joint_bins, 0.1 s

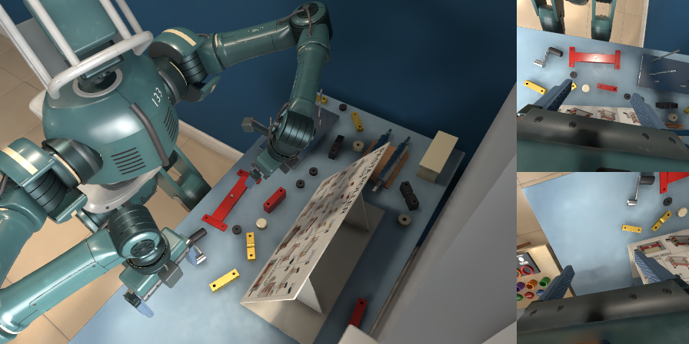R joints 109 55 -89 121 -72 98 -112, 363 -204 246, 0 0 -100, 0 100 0, 110. L joints 109 37 -104 108 -54 96 -117, 338 141 209, -42 5 -91, 10 100 1, 107. Torso joints 329. Base. Camera 698 -301 950, -40 45 -80, 81 59 -7

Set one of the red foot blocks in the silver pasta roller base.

128 128 128 128 128 128 128 255 122 130 125 128 121 124 125 218 128 128 128 128
